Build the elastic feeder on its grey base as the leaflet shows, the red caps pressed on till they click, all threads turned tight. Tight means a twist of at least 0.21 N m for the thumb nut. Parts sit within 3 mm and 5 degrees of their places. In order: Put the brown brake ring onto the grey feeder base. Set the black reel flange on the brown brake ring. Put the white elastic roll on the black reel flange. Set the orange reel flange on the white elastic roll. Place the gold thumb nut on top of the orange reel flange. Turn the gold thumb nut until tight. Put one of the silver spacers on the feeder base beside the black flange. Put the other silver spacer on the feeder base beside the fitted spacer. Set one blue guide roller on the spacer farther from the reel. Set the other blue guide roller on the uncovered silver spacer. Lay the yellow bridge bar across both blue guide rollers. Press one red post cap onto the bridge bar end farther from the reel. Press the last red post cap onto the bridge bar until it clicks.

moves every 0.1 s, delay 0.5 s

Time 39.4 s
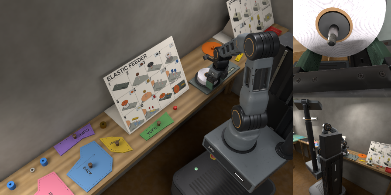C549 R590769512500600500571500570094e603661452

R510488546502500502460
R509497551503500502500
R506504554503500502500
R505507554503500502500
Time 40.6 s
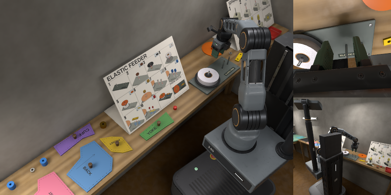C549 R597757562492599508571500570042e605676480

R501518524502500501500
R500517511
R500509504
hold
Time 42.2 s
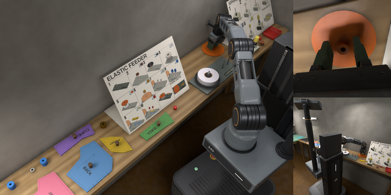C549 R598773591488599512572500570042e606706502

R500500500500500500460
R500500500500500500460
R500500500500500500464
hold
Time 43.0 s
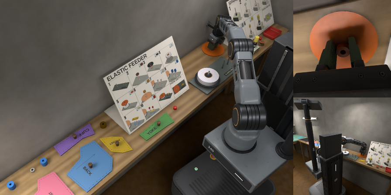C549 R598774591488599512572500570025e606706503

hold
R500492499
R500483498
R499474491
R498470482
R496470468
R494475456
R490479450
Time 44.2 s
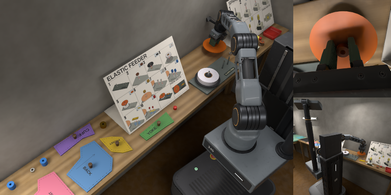C549 R596758578488598513572499570025e605686490

R483491448
R483492448
R484493450
R486497457
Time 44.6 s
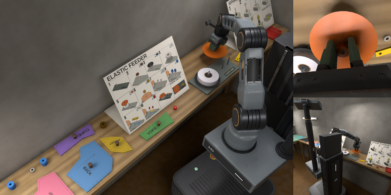C549 R590752555488598513572499570025e603670471

R489503465
R493509479
R496512490
R499509497
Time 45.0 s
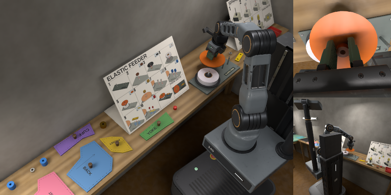C549 R583748532488598513572499570025e603661452

hold
R500500500
hold
hold
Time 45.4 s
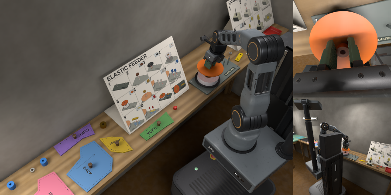C549 R580752522488599512572500570025e603659445

R500502500
R500504500
R500504500
R500504500
R500505500
R500505500
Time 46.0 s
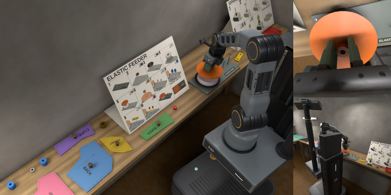C549 R580752522488599512572500570025e603659446

R500507500
R500510500
R500511500
R500511500
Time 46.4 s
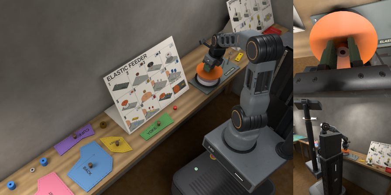C549 R580754522488599512572500570025e603660447

R500509500
R500505500
hold
hold
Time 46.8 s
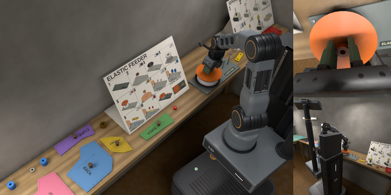C549 R580758522488599512572500570025e602660449

hold
R500500500500500500510
R500500500500500500509
hold
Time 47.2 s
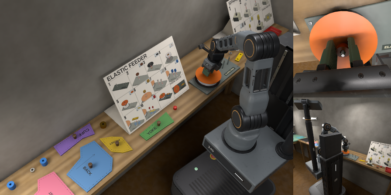C549 R580762522488599512572500570025e602661451

hold
hold
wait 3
R500492500
R499484499500500500513
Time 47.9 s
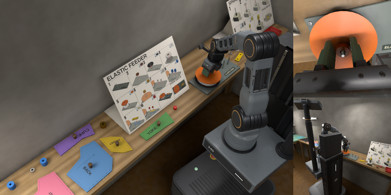C549 R580762522488599512572500570034e602661451

R494476494
R486472489500501500500
R473475480500503500500
R463483472500503500500
R458490467500503500500
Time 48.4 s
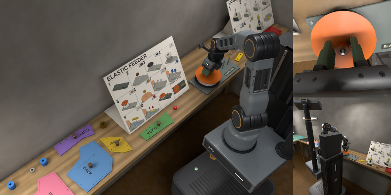C549 R579757521488599512572500570034e602660449

R457495465500503500500
R456498465499503500500
R457499464499503500500
R457499464500503500500
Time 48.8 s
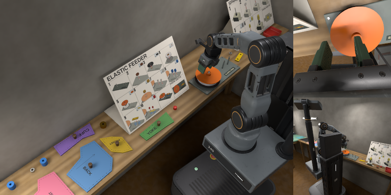C549 R569748513489598513574500567047e603658438

R457500463500503501500
R457501463499503501500
R458501463499503500500
R458501463499503500500
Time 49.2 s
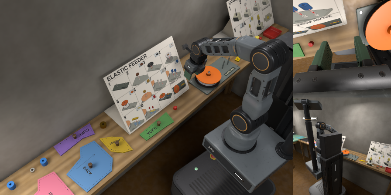C549 R550746498490599514577499564047e604658434

R458502463499503501500
R458502463500504501500
R457501463500504501500
R457502463499503500500
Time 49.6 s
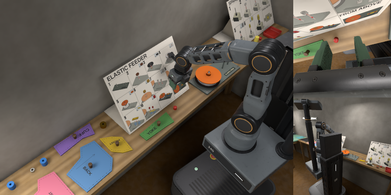C549 R532746481491598514580499560047e600658434

R458503463499504500500
R457503463500504501500
R456503464500504501500
R456505465499504500500
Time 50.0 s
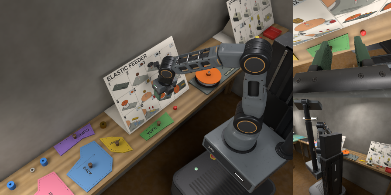C549 R511746463491598515584499555047e590660435

R455506466499504500500
R454507468500505501500
R452509472500505501500
R450513478500505500500
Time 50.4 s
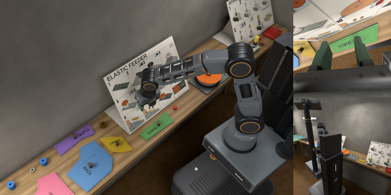C549 R495747449492598516587499550047e576664433

R450517487500506500500
R455523502499506501500
R461527517499506501500
R472530527500505501500
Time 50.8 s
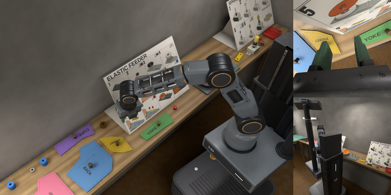C549 R475749434493598516590500543047e559674429

R482531528500503501500
R490525521500502500500
R495519512500502500500
R499511505
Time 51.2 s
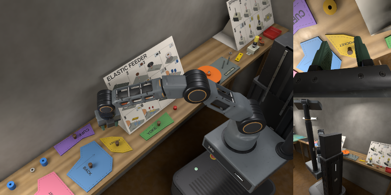C549 R455758434495599516594499535047e541693428

hold
R500500500
hold
R500501500
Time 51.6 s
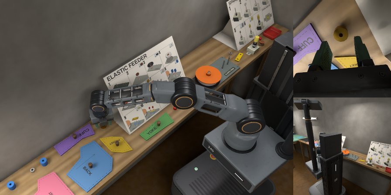C549 R450769443495599516595499531047e535704432

R500503500
R499507500500499500500
R499509500
R500509500
R500509500
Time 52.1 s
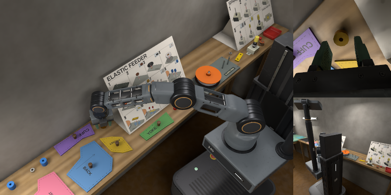C549 R450770443495599516595500531047e535704432

R500507500
R500504500
R500502500
hold
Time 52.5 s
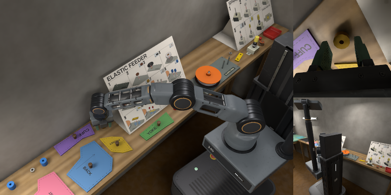C549 R450773443495599516595500531047e535705432

hold
R500500500500500500460
R500500500500500500460
R500500500500500500460
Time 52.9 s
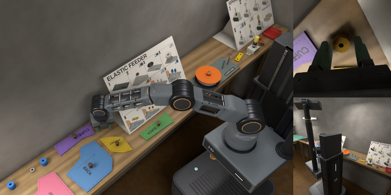C549 R450775443495599516595500531047e534706432

hold
R500500500500500500463
hold
hold
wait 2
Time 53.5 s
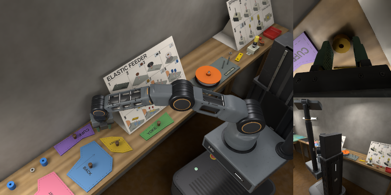C549 R450775443495599516595500531033e534706432

hold
R500492500
R501483498500499500500
R503472491500497500500
R508466483500494500500
R517464475500492500500
R527466473500491500500
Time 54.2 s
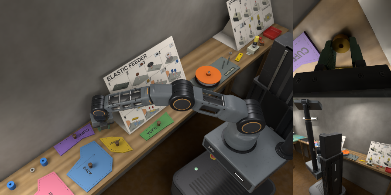C549 R450774443495599516595500531030e534706432

R537471481500489500500
R545475494500488499500
R549480508500489499500
R550485518500489500500
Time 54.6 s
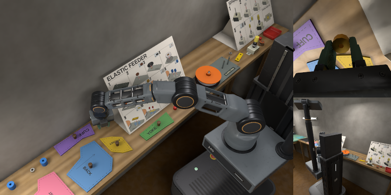C549 R452763438493598516593500538030e540695429

R548489525500490500500
R546491530500490499500
R545493533500490499500
R544495535500491499500
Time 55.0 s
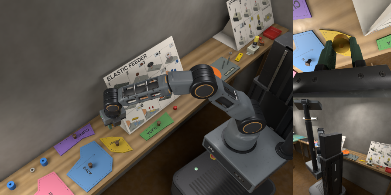C549 R469751432491598515585500553030e557675428

R542496536500492499500
R541497537500492499500
R541497538500492499500
R541498539500492500500
